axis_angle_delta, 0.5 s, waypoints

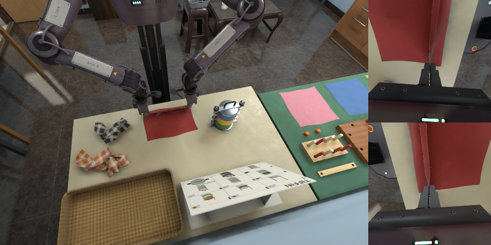R 379 -117 53, 0 0 -100, 100 -1 0, 2. L 381 128 52, 0 1 -100, -100 1 0, 2. Base. Camera 935 -48 844, -49 13 -86, 24 97 1

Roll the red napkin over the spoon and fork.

right position: 1.2 0.0 -1.6; rotation: -0.02 -0.60 0.80 0.4; gripper: 0.1
left position: 1.2 0.0 -1.7; rotation: -0.94 0.02 -0.35 0.5; gripper: 0.0
base: 0.0 0.0 0.0
